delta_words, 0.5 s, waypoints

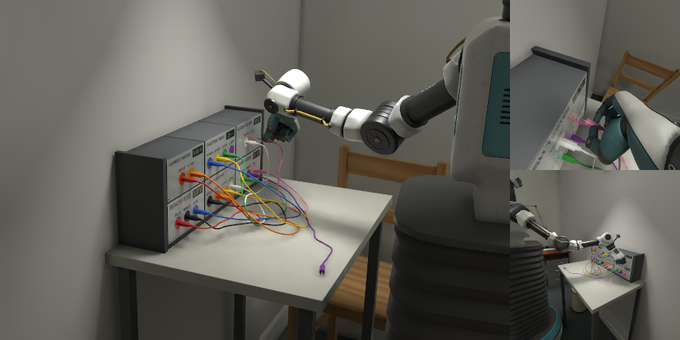R 44 477 1763, -46 89 4, 39 16 91, 0, tips 19 36 106, 19 56 108, 6 45 63, -10 43 56, -22 42 51. Base. Camera 621, 1 30 95, 100 -2 0

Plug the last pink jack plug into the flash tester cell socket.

R left 11 down 2 away 5 ccw 1 tipleft 1 open 1t501506497i502493496m500499501r500499501l500500500 B500500500
